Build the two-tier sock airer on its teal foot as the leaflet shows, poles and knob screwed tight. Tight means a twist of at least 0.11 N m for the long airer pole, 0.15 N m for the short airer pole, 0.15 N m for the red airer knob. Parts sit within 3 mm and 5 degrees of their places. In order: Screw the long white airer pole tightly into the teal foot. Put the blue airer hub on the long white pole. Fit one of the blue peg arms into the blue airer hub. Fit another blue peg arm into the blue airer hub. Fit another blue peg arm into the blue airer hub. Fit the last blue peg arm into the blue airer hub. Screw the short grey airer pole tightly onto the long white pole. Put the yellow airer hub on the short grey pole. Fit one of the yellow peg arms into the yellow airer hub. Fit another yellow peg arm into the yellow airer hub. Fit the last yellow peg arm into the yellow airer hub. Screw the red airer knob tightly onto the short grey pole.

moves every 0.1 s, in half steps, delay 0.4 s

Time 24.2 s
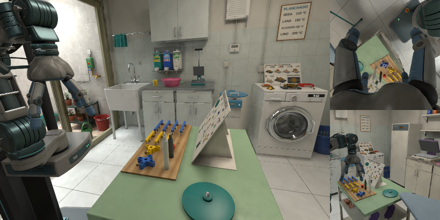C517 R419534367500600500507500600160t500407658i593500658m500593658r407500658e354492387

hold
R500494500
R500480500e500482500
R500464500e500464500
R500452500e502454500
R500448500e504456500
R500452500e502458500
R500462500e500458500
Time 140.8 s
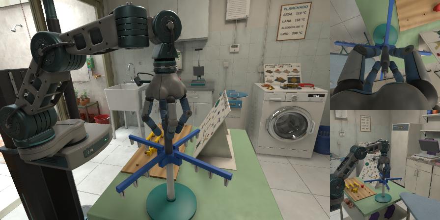C517 R499548359500600500590500543036t500472657i527500658m500527658r473500658e431492363

R500502500500384502500
R500502500500382502500e510500499
R500500500500382500500e498500500
R498498498500390500500t500507500i492500500m500492500r508500500
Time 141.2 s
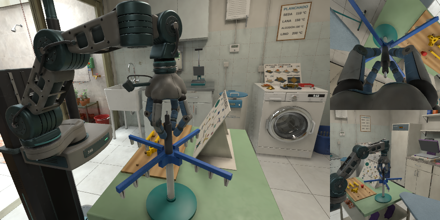C517 R499548359500600500524500597036t500472657i527500658m500527658r473500658e436492361

R500498500500420500500t500512500i488500500m500488500r512500500e500500500
R502500502500454500500t500512500
R498500500500482500500t500506497i490500495m500489495r510500495
R500500498500496500500t500510493i481500488m500480488r519500488
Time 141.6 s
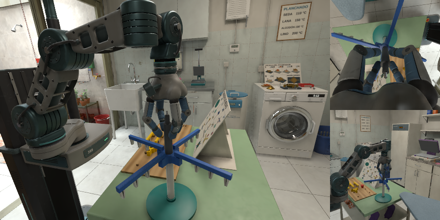C517 R499548358500600500442500581036t500472657i527500658m500527658r473500658e437492361

Rt500513491i477500485m500476485r523500485
Rt500513492i476500485m500476485r524500485
R500496500500510500500t500518489i469500479m500469479r531500479
R500498500500548500500m500468478r532500479
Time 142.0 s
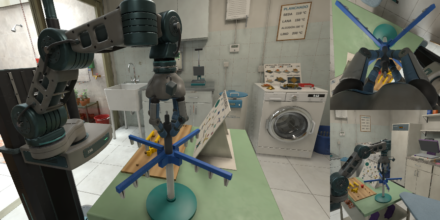C517 R499548359500600500420500560019t500481657i519500658m500520658r481500658e437492361

R498498500498588498500i469500479
R498498500498606498500
R500498500500608500500
R500498498500608500500
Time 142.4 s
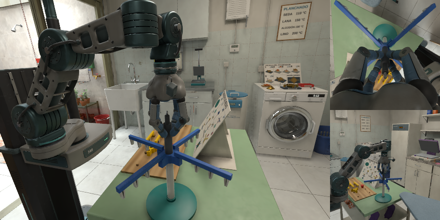C517 R499549359499600500424499565017t500482655i518500657m500519657r482500657e437492361

R500498500498608500500
R500498500498608498500
R500498500498608498500
R500498500500608500500
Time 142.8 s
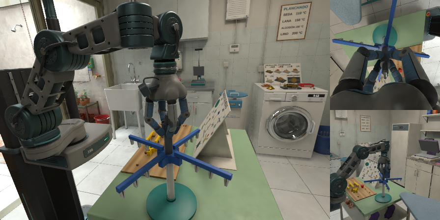C517 R499549359499600500491499600017t500482655i518500657m500518657r482500657e433492362

R500498498500608500500
R500498500498608500500
R500498498498606500500
R502498498500596500500e496508516
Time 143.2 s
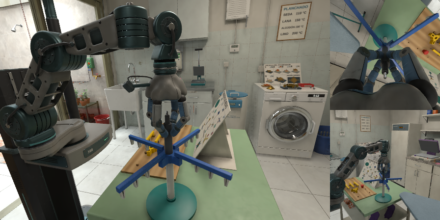C517 R499549359500600500565500576017t500482655i518500657m500518657r482500657e430492365

R500498500500588500500e496494524
R500496498500590500500
R502498498500598500500
R500498498498604498500
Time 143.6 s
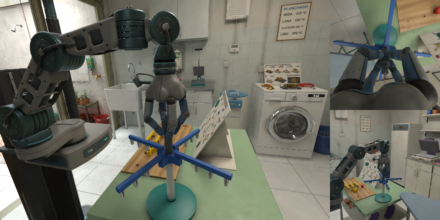C517 R499549359499600500600501508017t500482655i518500657m500518657r482500657e428492368

R500498498498608500500
R500498498498608500500
R500498498500608500500
R500498498500608500500
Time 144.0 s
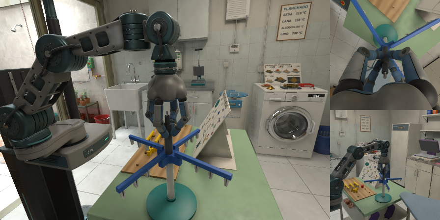C517 R499549359500600500581501442017t500482655i518500657m500518657r482500657e429493371

R500498498498608500500
R500498498498608500500
R500498498498608500500
R500498498500608500500
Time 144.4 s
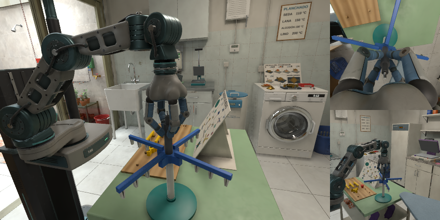C517 R499549359500600501515501401017t500482655i518500657m500518657r482500657e432493373

R500498498500606500500
R500498498500606502500e518494504
R500498500498608502500e504492504
R498498500498608500500e502496504
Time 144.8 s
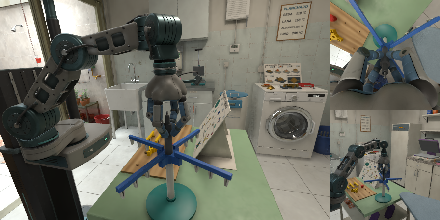C517 R499549359500600500439500421017t500482655i518500657m500518657r482500657e437493375

R498498500500608500500t500517490r532499478e500498500
R500498498500584500500e498500498
R500498500500542500500
hold
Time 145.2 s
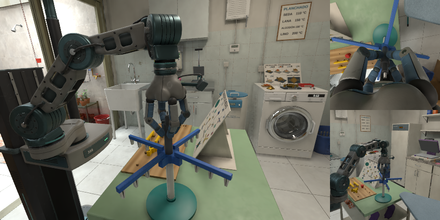C517 R499549359500600500401500488017t500482655i518500657m500518657r482500657e439493376

hold
hold
R500496500500494500500t500509496i483500491m500483491r517500491
R500494500500486500500t500501500i499500500m500501500r499500500
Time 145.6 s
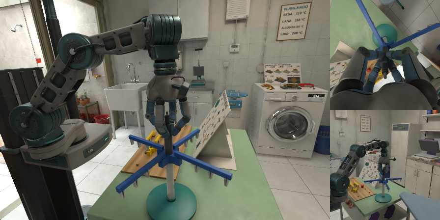C517 R499549359500600500407500536017t500482655i518500657m500518657r482500657e440493376

R500496500500474500500t500498500i502500500m500502500r498500500
R498496500500460500500t500496500i504500500m500504500r496500500
R498498500500434500500t500493500i507500500m500506500r494500500
R498500500500408500500t500492501i508500500m500507500r493500500
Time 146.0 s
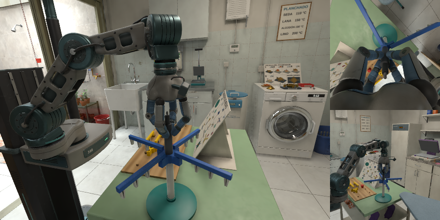C517 R499549359499600500406499533018t500482656i518500657m500519657r481500657e439492376

R500500500500394500500t500495501i505500500m500505500r495500500
R500500500502392498500t500498501m500502500
R500498500502394498500
R498498498502394500500
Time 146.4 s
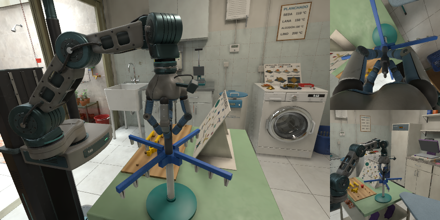C517 R499549359499600500400499495029t500476656i523500657m500524657r476500657e436492375

R500498500500394500500
R502500500502394500500
R500498498502394500500
R500498498502394500500
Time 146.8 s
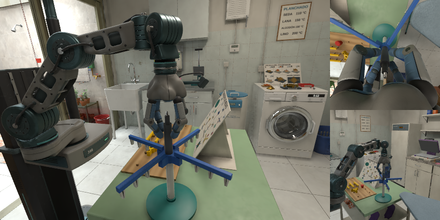C517 R499549359500600500434499425036t500473657i527500657m500528657r473500657e432492373

R500496498502394500500e486490483
R500498500502398500500t500505500i495500500m500494500r505500500
R502496500502424500500t500511500i489500500m500488500r511500500
R502500500500454500500t500511500i489500500m500488500r511500500e500502502
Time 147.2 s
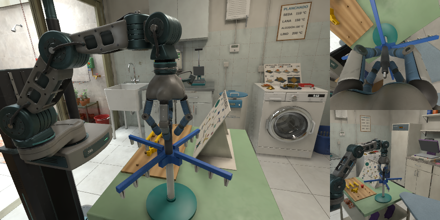C517 R499549359499600500507500400036t500473657i527500657m500528657r472500657e429491371

R500502498500480500500t500502499i496500499m500496498r504500499
R500500500500494500500t500509495i486500492m500486492r513500493
Rt500517489i475500483m500474483r524500484
Rt500518490i473500483m500473483r525500484
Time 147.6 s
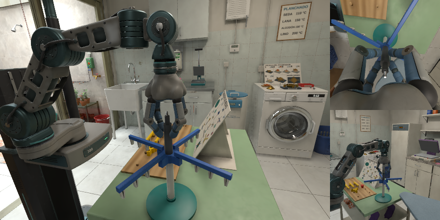C517 R499548359499600500565501424022t500479658i521500657m500521658r478500657e428490369

R500498500500506500500t500514492i478500487m500478487r520500488
R500498500500524500500
R500498500500542500500
R498500500500552500500t500515492i477500486m500477486r522500487
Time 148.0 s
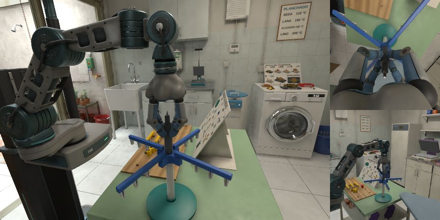C517 R499549359499600500570500428018t500482656i519500656m500518656r482500656e428490369

R498500500500554500500t500517491i474500484m500474484r525500485
R500500500500554500500t500519489i471500481m500471481r528500482
R500498500500554500500t500520489i469500480m500469480r529500481
R500500500500554500500
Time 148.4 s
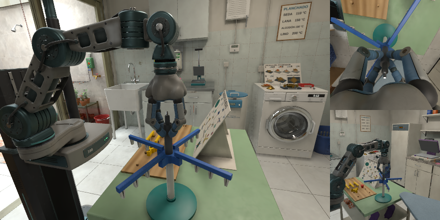C517 R499549359499600500553500415018t500481656i518500656m500518656r482500656e428491369

R500500500500554498500
R500498500500554498500
R500498500498554500500
R500500500498554500500
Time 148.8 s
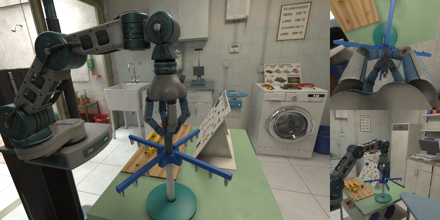C517 R499549359499600500516500401017t500482656i518500656m500518656r482500656e429493370

R500498500500554500500
R500498500500552500500
R500500500500552500500
R500500500498554500500
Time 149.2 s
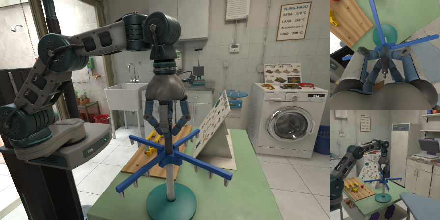C517 R499549359500600500476500403017t500482656i518500656m500518656r482500656e430492372

R500498500500554500500e500496500
R500500500500554500500t500515492i476499486m500476486r522499487
R498498498500554500500i477499486m500477486r522499487
R500500500500554500500t500513494i478499488m500479488r520499489
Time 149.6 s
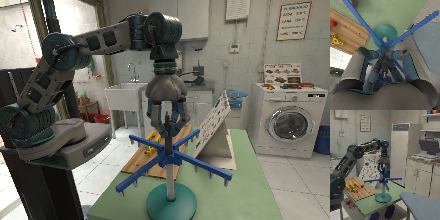C517 R499549359500600500440500420017t500482656i518500656m500518656r482500656e432493373

R500500500498554500500t500516492i475499485m500475485r523499486
R500500500498554500500t500518490i472499482m500472482r527499483
R500500500500554500500t500520488i469499479m500469480r529499481
R500500498500554500500r529499481
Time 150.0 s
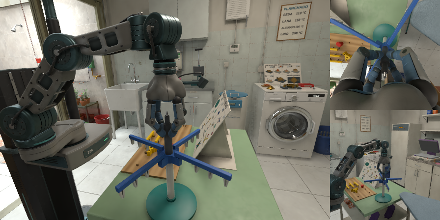C517 R499549359500600500411500454018t500482656i518500656m500518656r482500656e432493373

R500500500500552502500i469499479r529499481
R500500500500498500500i469499479r529499481
hold
hold
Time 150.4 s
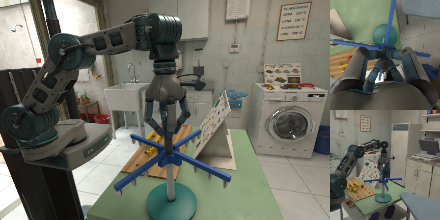C517 R499549359500600500401500486017t500482656i518500656m500518656r482500656e435493374

hold
hold
R500498500t500518490i472499482m500472482r527499483
Rt500508496i487500493m500487493r513500493
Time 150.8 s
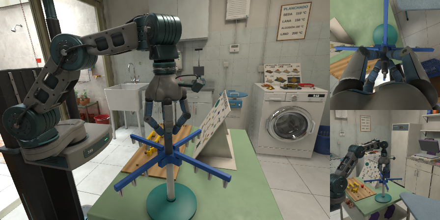C517 R499549359500600500400500490017t500482656i518500656m500518656r482500656e435493374

R500496500t500499500i501500500m500501500r499500500
R500492500t500497500i503500500m500503500r497500500
R500480500500496500500t500496500i504500500m500504500r496500500
R500466500500494500500t500491500i509500500m500509500r491500500
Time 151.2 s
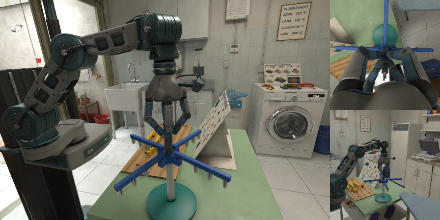C517 R499549359500600500400500490018t500482656i518500656m500518656r482500656e435493374

R500460500500492500500t500491501i509500501m500509501r490500501
R500458500500490500500r493500501
R500458498500490500500
R502460500500490500500i502500500m500502500r498500500
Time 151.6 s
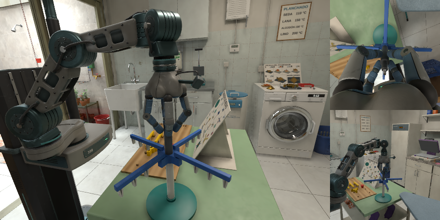C517 R499545359500600500401500488027t500476656i523500656m500523657r477500656e434489374

R506468497498492500500
R506476495498494500500i501500500r499500500e503474548
R498482502500494500500m500501500e501482558
R491486509500494500500e501490550
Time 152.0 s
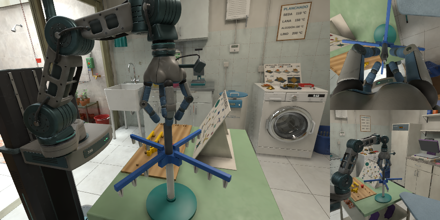C517 R499536358501600501402501481041t500470657i530500657m500530657r470500657e433481377

R493486507500494500500e501494530
R496486500500494500500e501496512
R500484496498494502500e502500504
R500482498498494500500
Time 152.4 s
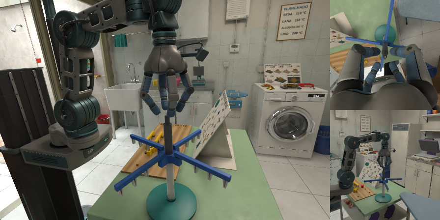C517 R499531359501600500403501476042t500470657i531500657m500531657r469500657e434477387

R498482500500494500500
R497478506502490500500t500498500i502500500m500501500r499500500
R494470521500482500500
R488476541500474500500t500497500i503500500m500502500r498500500
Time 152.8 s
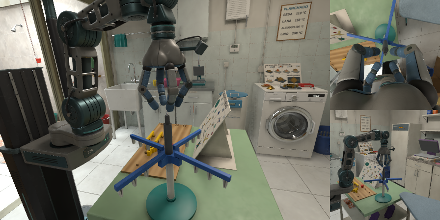C517 R499528359500600499404500471042t500470657i531500657m500531657r469500657e434476389

R480502562500470500500
R475534575500470500500t500498500i502500500m500503500r497500500
R473556579500470502500m500502500
R473568577500470502500t500498500i502500500m500502500r497500500
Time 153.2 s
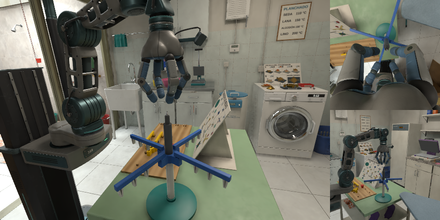C517 R497523364500600500409500459045t500468657i532500657m500532657r468500657e432476391

R475574575500470500500
R475576575500470500500t500498500i502500500m500502500r498500500
R475576577502470500500i502500500
R477576575502472500500t500498500i503500500m500503500r498500500e472504505
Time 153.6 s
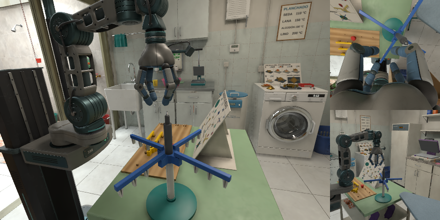C517 R492533380500600500420500440050t500466657i534500657m500534657r465500657e422475398

R477576575500472500500i502500500
R475578573500470500500t500497500i502500500m500503500r498500500
R475578575502470500500
R475578573502470500500t500497500i502500500m500502500r497500500
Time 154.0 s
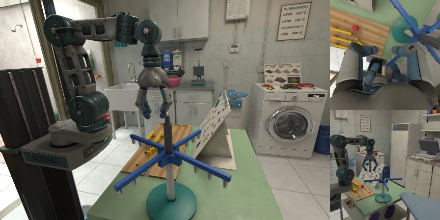C517 R486550396500600500435500424054t500464657i537500657m500536657r463500657e415476401

R477578573502470500500i502500500r498500500
R477578571502470500500t500498500i503500500m500502500r497500500
R478576568502470500500i502500500e535496511
R480572560502470498500t500498500i502500500m500503500r498500500e547496508
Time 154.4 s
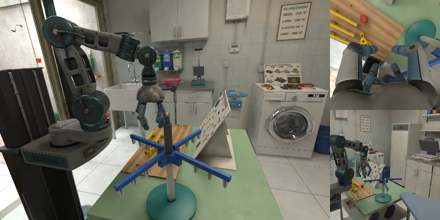C517 R481567411500600499453499412059t500461657i539500657m500539658r461500657e414476403

R483568550500472498500m500502500e553496505
R486560542500474500500t500498500i502500500m500502500r498500500e555500509
R489550529502476500500i502500500e547502512
R494540521502482500500m500501500e538504515
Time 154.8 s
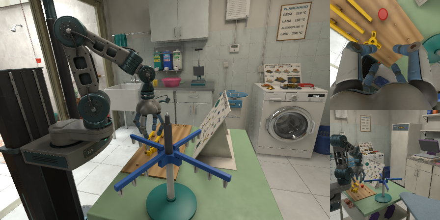C517 R476583426500600500474500403064t500459657i541500657m500541658r459500657e422475406

R497532510502488500500e527504511
R501522506502494498500e519504506
R500510500
hold
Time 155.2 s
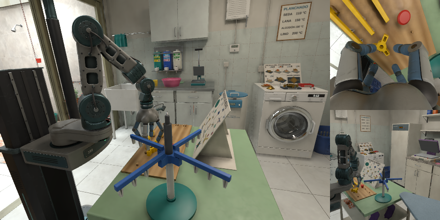C517 R474595433500600499491499400067t500457657i543500658m500543658r457500657e433475409

R500500500
hold
hold
hold
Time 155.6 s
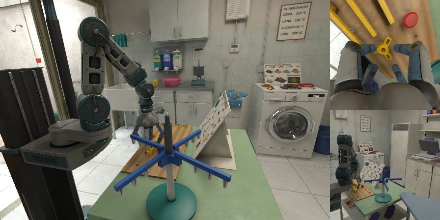C517 R474598433500600500494500400068t500457657i543500658m500543658r457500657e436476410

hold
R500502500
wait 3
R500514498500498502500
R502528496e531510505
R502536498e532514503
R500534498e529516505
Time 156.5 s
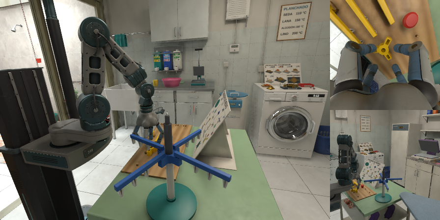C517 R474598434500600500494500400068t500457657i543500658m500543658r457500657e436476410

R500526500e521512506
R502518502t500505500i495500500m500495500r505500500e513508505
R500510500t500510500e506506499
Rt500506500i495500500m500495500
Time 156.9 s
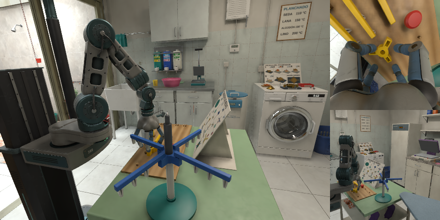C517 R474604433499600500494500400068t500457657i543500658m500543658r457500657e442479411

Rt500504500i495500500m500495500r505500500
Rt500498500i495500500m500499500r505500500
hold
Rt500508498i490500497m500488496r509500497
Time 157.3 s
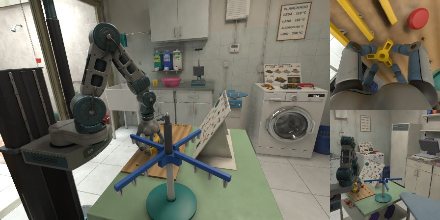C517 R474607433499600500494500400058t500463657i540500658m500540658r460500657e444480412

Rt500516495i480500492m500476491r519500492
Rt500522491i473500487m500468486r526500487
R500496500t500518493i482500492m500472489r518500492
R500482500t500516494i491500496m500475490r505500498
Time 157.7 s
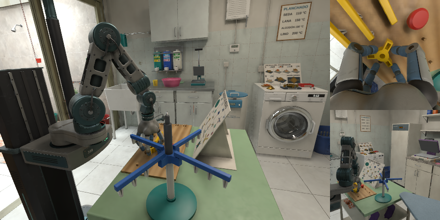C517 R474607433500600500494500400059t500461657i535500657m500539658r465500657e444480412

R500464500t500514495i493500497m500477491r500500501e469492471
R500440498500498500500i495500498m500478492r499500501e451488454
R499418492500496500500t500513496m500479493r499500501e441484447
R503398488500494500500t500512496i496500498m500480493e434482444
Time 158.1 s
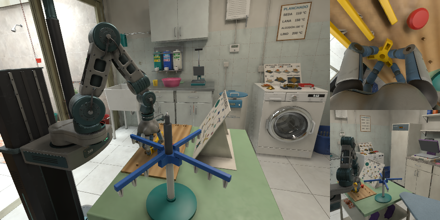C517 R474607433500600500494500400054t500464657i523500653m500537657r482500650e443480411

R506386481498492500500i497500498m500481493r499500500e432486444
R511380469498492500500r499500500e435490448
R514380458500490502500e442496457
R519386444500490502500
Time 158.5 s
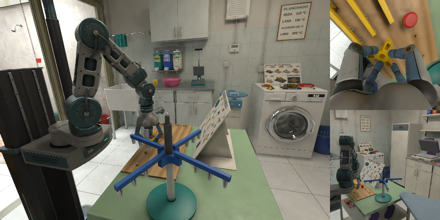C517 R474592432500600500497500400054t500464657i524500653m500537657r480500652e431476400

R524392431498490502500t500513496i496500499m500479493r502500500
R526402419498490502500
R530412411498490502500
R533420400498490500500
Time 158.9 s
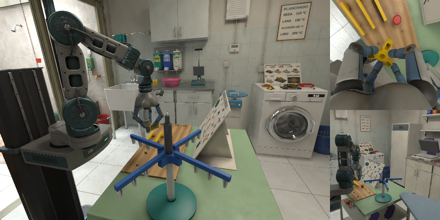C517 R477567425501600501503501400054t500464657i524500653m500537657r479500652e417475390

R534426396498490500500t500512496m499481493r500500499
R534430394498490500500i497500499
R534434394500490500500m499482494r499500500
R534436396500490500500i498501499
